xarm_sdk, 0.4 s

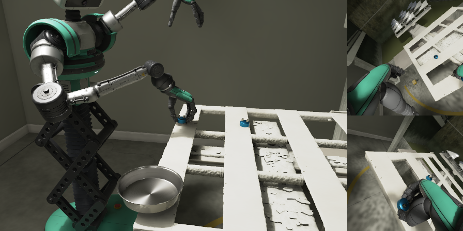R 513 -229 19, 0 -1 -100, 87 50 0, 27, tips 15 27 124, 21 69 125, 4 69 125, -12 64 122, -28 66 110. L 496 -28 335, 0 0 -100, -100 0 0, 96, tips 15 12 123, 21 -106 124, 4 -106 125, -13 -107 122, -28 -104 102. Camera 655 -1212 431, -16 91 -38, 99 17 0
right.set_servo_cartesian([513.3, -228.8, 19.2, -179.8, 0.3, 120.0])
right.set_gripper_position(237)
right.move_thumb(15.1, 27.2, 123.9)
right.move_index(20.8, 69.0, 125.0)
right.move_middle(3.7, 68.9, 125.2)
right.move_ring(-12.4, 64.0, 121.7)
right.move_little(-27.9, 66.2, 109.7)
left.set_servo_cartesian([496.4, -28.2, 335.1, 180.0, 0.0, -90.0])
left.set_gripper_position(850)
left.move_thumb(15.0, 11.9, 123.1)
left.move_index(21.1, -105.6, 124.2)
left.move_middle(4.0, -106.2, 125.3)
left.move_ring(-12.6, -106.9, 121.5)
left.move_little(-28.2, -104.4, 102.2)

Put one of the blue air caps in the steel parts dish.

right.set_servo_cartesian([513.2, -258.8, 86.6, -179.8, 0.3, 115.3])
right.set_gripper_position(108)
right.move_thumb(16.1, 41.5, 119.9)
right.move_index(20.3, 58.6, 122.2)
right.move_middle(4.0, 63.9, 123.9)
right.move_ring(-12.4, 64.4, 121.8)
right.move_little(-27.8, 66.5, 109.7)
left.set_servo_cartesian([496.3, -28.0, 335.2, 180.0, 0.0, -90.0])
